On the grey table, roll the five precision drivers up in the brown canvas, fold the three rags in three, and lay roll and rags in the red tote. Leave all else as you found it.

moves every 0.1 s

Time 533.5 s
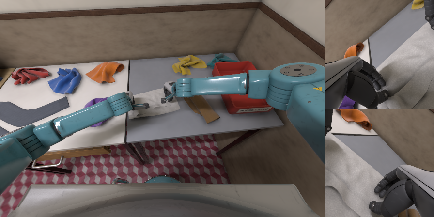C558 R510637352495600503471496596018t515531624i521565625m504565625e581559300 L464637337503600505529504404009t516463622i521440623m504438624e407588273 E500557

Rt500501500i500499500m500499500 Lt500498500
Rt500504499i500498500m500499500 Lm500502500
Rt500500501i500499500m500499500 Lt500498500i500501500
Rt500501500 Li500502500m500502500
Rt500504499i500497499m500498499
Rt501508498i500494499m500496499 Lt499501501i500500501
hold
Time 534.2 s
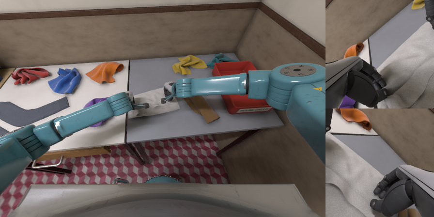C558 R510637352495600503471496596009t516536623i521560624m504561624e581559300 L464637337503600505529504404004t516461622i521443623m504441624e407588273 E500557

Lt500499500i500501500m500502500
Rt500503499i500498499m500498500 Lt500497499i499503499
Ri500498499m500498500 Lt500496499m500502500
Li500503500m500502500
Rt500501500
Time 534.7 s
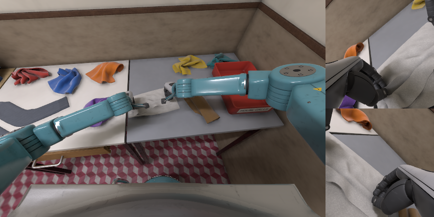C558 R510637352495600503471496596000t516542621i521556623m504558624e581559300 L464637337503600505529504404000t516459622i521445624m504443624e407588273 E500557

Rt500501500i500499500m500499500 Lt500497500
Lt500497499i500503499m500502500
Rt500501500i500498500 Lt500496499
Rt500502500m500499500 Li499504499
Lt500496499m500501500
Ri500498500m500499500
Rm500498500 Lt500495499m500501500
Rt500503499i500497499 Li500504499
Li500505498m500502499
Lt500495498
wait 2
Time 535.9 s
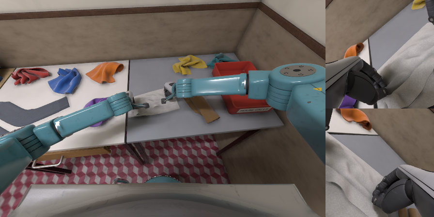C558 R510637352495600503471496596000t516543622i521554624m504555624e581559300 L464637337503600505529504404000t516459623i521445625m504446624e407588273 E500557

R500498500 L500498500
R501495499 L500494500
R501491499 L500490500
R501488498 L501488499m500501500
R501486498e504489502 L502487499
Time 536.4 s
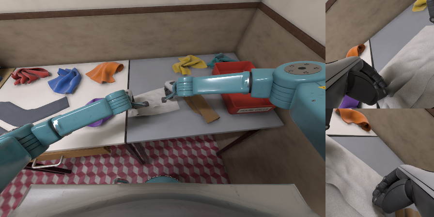C558 R511634351495600503471496596000t516543622i521554624m504555624e583557300 L464634337503600505529504404000t516459623i521445624m504447624e406587273 E500557

R502487499t499497503i500500502m500498501e504488502 L501487500
R501489499 L501489500
R501492499t499499502i500499501m500497501 L501492500
R500496499t500501500i500497500m500499500 L501496500
Rt501505499i500497499m500499500
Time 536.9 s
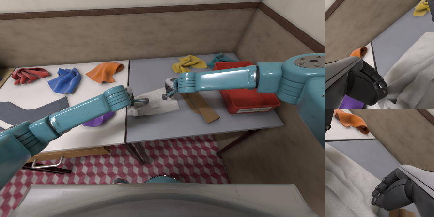C558 R511629350495600503471496596000t515541624i521554625m504552625e584553301 L465629337503600505529504404000t515459623i521445624m504447624e406586274 E500557

Rt501508497i499494498m500498499
Rt501511496i499493497m500497498
Rt501505498i499497499m500499499
Rt501502499i500498499 L500500500
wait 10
R500501501500499500500t501501500i500499500m500501501
R499502503t500499500i500501500m500502501
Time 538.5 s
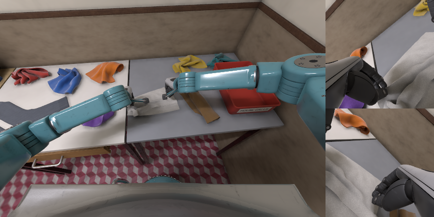C558 R511629351495600503470496595000t515542624i521553625m504552625e584553301 L465628337503600505529504404000t515459623i521445624m504447624e406586274 E500557

R498504505500498500500t500490501i500508500m500509501
R498504507501497500500t500495500i500503500m500504500
R498505507501496500500t500491500i500507500m500508500
R498505507500496500500t500497500i500502500m500502500
R498504506500497500500t500492500i500507500m500507500
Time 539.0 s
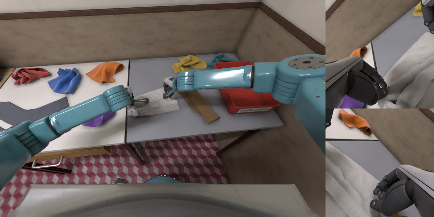C558 R510631354495600503465495593011t515534624i521560625m504560625e582554301 L465628337503600505529504404000t515459623i521445624m504447624e406586274 E500557

R498503504t500497500i500503500m500503500
R499505502t500492500i500507500m500508500
R500507501t500498500i500502500m500503500
R501509500t500493500i500507500m500507500
R500509500m500505500
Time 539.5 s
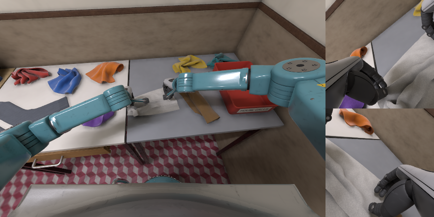C558 R510635355494600503464495593027t515526624i521568625m504568625e581556301 L465629337503600505529504404000t515459623i521445624m504447624e406586274 E500557

R500508500i500505500
R500507500
R500505500
Rt501500500i500499500m500499500
R500503499t501504500i500498500
Rt501501500i500499500m500498500
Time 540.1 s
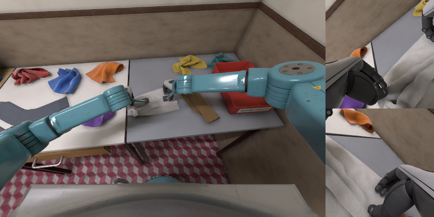C558 R509637355494600503464495593032t515524624i521570625m504571625e580558301 L465628337503600505529504404000t515459623i521445624m504447624e406586274 E500557

R501503498m500499500
R501503498501499501500t501504500i500497500m500498500
R501502498t500502501i500496500m500497500
R501502498501500500500t500501500i500498500m500499500
Rt500499501i500499500m500498500
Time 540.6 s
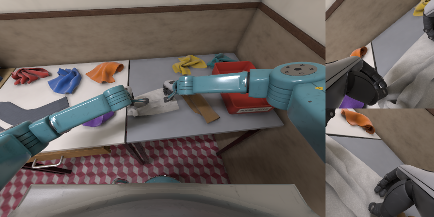C558 R510637354494600504463494593025t515528624i521567625m504568625e581558301 L465629337503600505529504404000t515459623i521445624m504447624e406586275 E500557

R501503498501500500500t500503500i500496500m500495500
R501503498501500501500
R501503498502500501500t500503500i500496500m500495500
R501503498t500503500i500497500
R501503498502500501500m500499500
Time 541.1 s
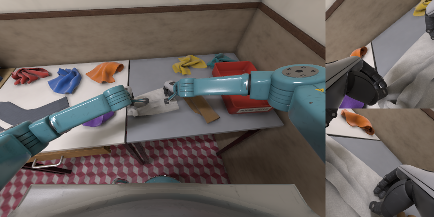C558 R510636354493600506463492593017t515531624i521563625m504562625e583559300 L465628337503600505529504404000t515459623i521445624m504447624e406586275 E500557

R501503498t500499501m500498500
R501503498502501501500t500502501i500496500m500496500
R501503498502501501500t500502501
R502503498502500501500t500504500i500495500m500496500
R502503498503500501500t501501500i500499500m500499500
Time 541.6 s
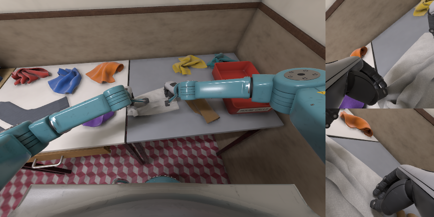C558 R510636353491599510464488592008t515535624i521558625m504558625e585561299 L465628337503600505529504404000t515459623i521445624m504447624e406586275 E500557

R501503498503500501500t501505499i500497499m500498499
R501503498503500501500t500503500i500496500m500496500e502503498
R501503499503500501500m500495500
Rt500501501i500496500
Rt500502501i500495500m500495500
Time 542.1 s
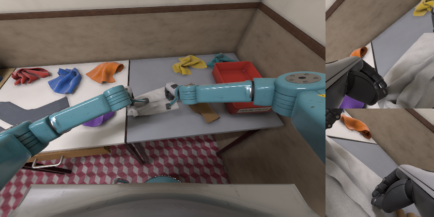C558 R511637352489598514464483592000t515540624i521554625m504553625e586563298 L465629337503600505529504404000t515459623i521445624m504447624e406586275 E500557

Rt500502501i500495500m500495500
Rt500504501i500494499m500495500
Rt500505500m500496500
Rt500506499
R501503499t500506497i499494498m500497498
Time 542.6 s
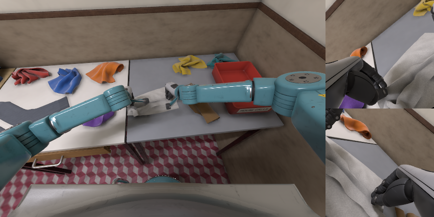C558 R510636352489598515464482592000t515542626i522551626m504549626e586562298 L465629337503600505529504404000t515459623i521445624m504447624e406586275 E500557

R501501499t501512496i498491496m500495497
R500498499t501515495i498489496m500495497
R500493498
R499488498
R499487498
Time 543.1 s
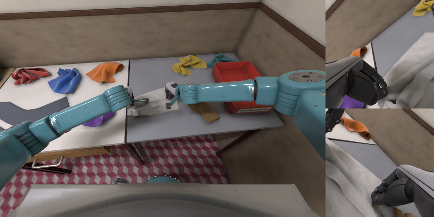C558 R510634351489598514464483592000t514544625i522550626m503547625e587561298 L465629337503600505529504404000t515459623i521445624m504447624e406586274 E500557

R499488499
R499490499
R500492499
Rt501500499i499500500m501504500
hold
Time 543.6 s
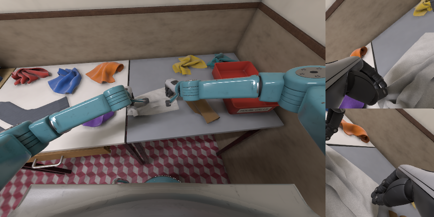C558 R510629351489598515464483592000t514544625i522550626m503547625e588559298 L465629337503600505529504404000t515459623i521445624m504447624e406586274 E500557

R499500500t500499499
Rt500502499m500501500
Rt500504499i500497499m500499500
hold
Rt501504499
Ri500498499
Rt501503499
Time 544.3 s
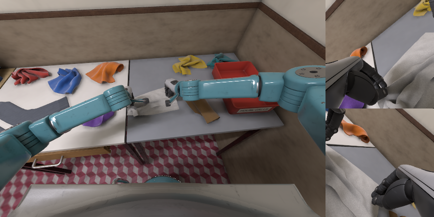C558 R510629351489598515464483592000t514542625i522551626m504550625e588559298 L465629337503600505529504404000t515459623i521445624m504447624e406586274 E500557

hold
hold
R500501502498500499500t500500499i499500500m500502500
R500502504496500498500t500499500i500501500
R499503506495500498500t500492500i500508501m500509501
R499504507494500497500t501498500i500502499m500503500
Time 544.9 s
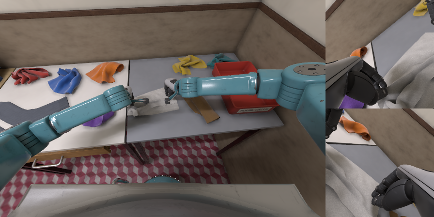C558 R510630352492599510464488592000t514540624i522553626m504553625e586557299 L465629337503600505529504404000t515459622i521445624m504447624e406586274 E500557

R498504508493500497500t501493500i499506499m500507500e485489508
R498504508492500497500t501499500i499501499m500501499
R499503507494500498500t500493500i500507500m500507500
R499503505496500499500t500498500i500503500m500502500
R500504503498500499500t500493500i500507500m500507500
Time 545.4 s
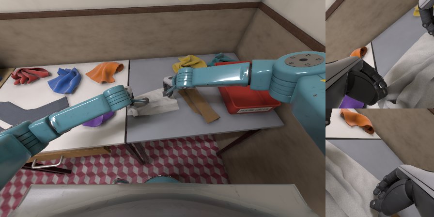C558 R509632355496600498463500593013t515533624i521560625m504561625e580553302 L465628337503600505529504404000t515458622i521445624m504447624e406586274 E500557

R499506501t500498500i500502500m500502500
R500509500t500493500i500507500m500507500
R500509500t500491500i500509500m500509500
R500508500m500508500
R500507500
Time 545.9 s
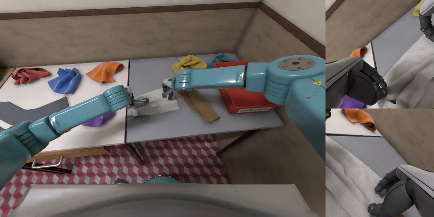C558 R509636355496600498463501593032t515524624i521570625m504571625e578556302 L465628337503600505529504404000t515458622i521445624m504447624e406586274 E500557

R500505500
R500503500
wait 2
Rt500501500i500498500m500499500
Rt501503500i500499500
Rt501507499i500497500
Rt501512498i500495499m500497500
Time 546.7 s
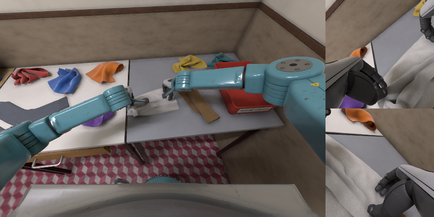C558 R509637356496600498463501593030t515525624i521570625m504570625e578556302 L465628337503600505529504404000t515458622i521445624m504447624e406586275 E500557

R500503499501500501500i500495499
Ri500495499m500497499
Rt500505499i500496499m500497499
Ri500497500m500498500
Rm500498501
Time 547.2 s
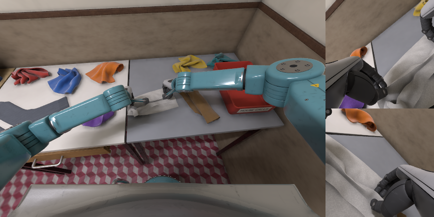C558 R509637356496600499463499593014t516535622i521563624m504566624e578557302 L465628337503600505529504404000t515458622i521445624m504447624e406586274 E500557

R501501500501500500500t500502500i500498500m500498501
Rt500502500m500498500
Rt500503500i500498500m500498500
Ri500498500m500498500
Rt500502500i500498500m500498500
R500501499501501500500t500502500i500497500m500498500
